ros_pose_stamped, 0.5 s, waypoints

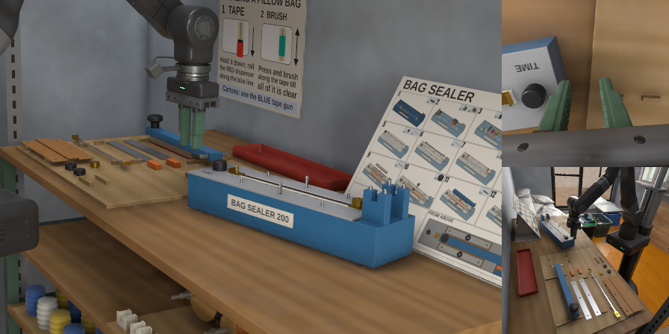R 508 -141 122, 0 1 -100, 12 99 1, 28. Base. Camera -607 -1275 461, 73 64 -24, 67 -75 4
pose: {position: {x: 0.5078, y: -0.1407, z: 0.1219}, orientation: {x: 0.061, y: 0.998, z: 0.005, w: 0.001}}
gripper: {position: 0.0284}
base: {forward: 0.0000, left: 0.0000, turn_left: 0.000}

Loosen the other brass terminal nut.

pose: {position: {x: 0.5080, y: -0.2616, z: 0.1367}, orientation: {x: 0.548, y: 0.836, z: 0.001, w: 0.000}}
base: {forward: 0.0001, left: 0.0000, turn_left: 0.000}
